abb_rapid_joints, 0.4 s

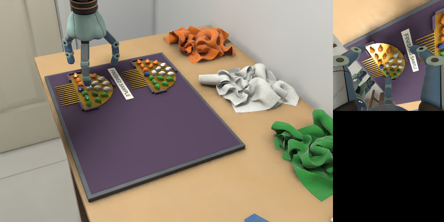R joints -38 43 80 -7 50 96, 447 363 860, -1 0 -100, 59 -81 0, 110, tips 0 -65 147, 53 31 147, -55 31 147. Torso joints 251. Base. Camera 278 -388 1335, 36 69 -63, 90 -43 3
MoveAbsJ [-37.5,43.2,79.7,-6.8,50.4,95.8], vmax, fine, tool0;
g_MoveTo 110.1;
Set_thumb [0.0,-64.6,146.9];
Set_index [52.9,30.8,146.8];
Set_middle [-55.0,31.4,147.0];
Set_torso [251.5];
Set_base [0.0,0.0,0.0];

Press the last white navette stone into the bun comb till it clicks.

MoveAbsJ [-36.0,41.3,83.2,-6.7,48.5,90.9], vmax, fine, tool0;
g_MoveTo 104.4;
Set_thumb [0.0,-68.7,146.9];
Set_index [46.7,26.7,146.8];
Set_middle [-49.7,28.6,147.0];
